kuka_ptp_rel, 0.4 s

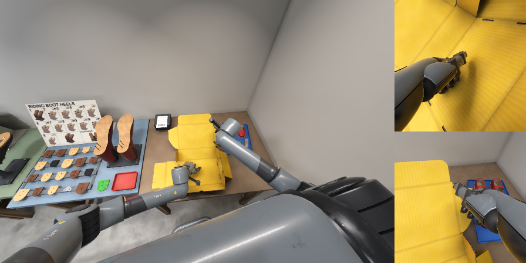R joints 0 35 -24 108 12 -70 91, 531 -253 169, 12 44 -89, 64 -72 -27, 0, tips 67 95 80, 27 82 105, 6 85 111, -16 79 105. L joints 32 20 -89 80 6 -48 66, 407 -62 8, -12 9 -99, -84 52 15, 0, tips 67 -95 79, 27 -81 105, 6 -82 110, -16 -79 105. Torso joints 837. Base. Head -17 52. Camera 118 -20 805, 59 -19 -78, -30 -95 0

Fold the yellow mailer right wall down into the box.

R: PTP_REL {A1 4.20, A2 10.25, A3 -0.72, A4 -1.62, A5 24.24, A6 3.18, A7 -30.12}
L: SET_middle({middle_x 0.0, middle_y -1.4, middle_z 0.0})
